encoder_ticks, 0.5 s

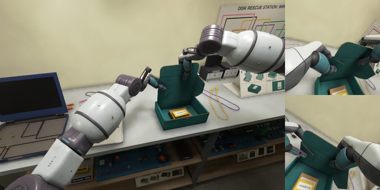R joints 133 30 -79 92 63 -86 61, 863 -26 220, 2 0 -100, 100 0 2, 0, tips 19 46 152, 26 63 153, 7 64 153. L joints 108 51 -65 99 84 -40 64, 862 94 174, 1 -82 -57, -100 -2 0, 2, tips 21 -41 155, 30 -63 150, 7 -63 150. Torso joints 285. Base. Camera 249 325 586, 80 -16 -58, -21 -98 -2
3558,2384,1144,3098,2764,1073,2747,0,19,46,152,26,63,153,7,64,153,3279,2628,1314,3172,3002,1592,2776,2,21,-41,155,30,-63,150,7,-63,150,285,0,0,2048

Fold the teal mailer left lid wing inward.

3544,2381,1135,3091,2758,1083,2746,0,25,77,140,29,45,145,7,55,149,3264,2624,1311,3165,2995,1602,2770,0,22,-56,151,29,-50,143,7,-51,143,284,0,0,2048
